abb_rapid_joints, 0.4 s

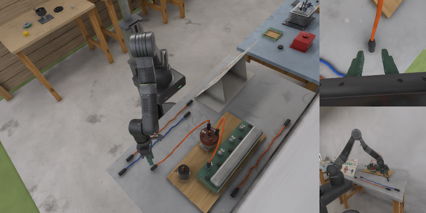R joints 46 47 85 18 28 -111, 443 -438 940, 35 -15 -92, 71 -60 37, 35. Torso joints 530. Base. Camera 873 -585 1976, -50 32 -80, 68 72 -14
MoveAbsJ [46.0,47.1,84.9,18.1,28.2,-111.1], vmax, fine, tool0;
g_MoveTo 34.6;
Set_torso [529.6];
Set_base [0.0,0.0,0.0];

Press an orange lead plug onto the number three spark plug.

MoveAbsJ [46.0,48.3,84.5,19.1,27.4,-110.4], vmax, fine, tool0;
Set_base [0.1,0.2,0.0];
